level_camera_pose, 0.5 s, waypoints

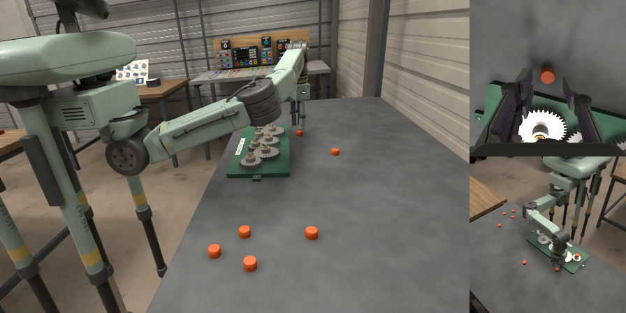R 206 336 1000, 0 100 0, 14 0 -99, 42. Base. Camera 387, -5 41 91, 99 11 0
R551584500500600500514500401042 B500500500

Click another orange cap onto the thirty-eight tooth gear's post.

R551591500500600500514500401014
